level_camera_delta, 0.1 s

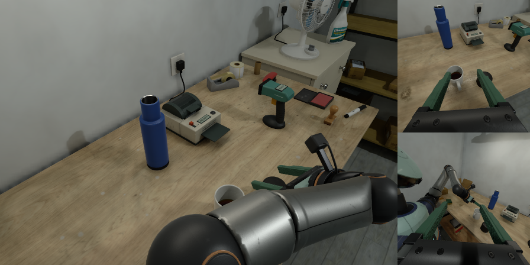R 502 252 293, -98 18 -6, -7 -4 100, 80. L 153 449 400, -39 60 70, 84 -7 53, 64. Camera 672, 0 63 78, 100 0 0

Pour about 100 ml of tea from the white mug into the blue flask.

R500500500 L504533494493484499492
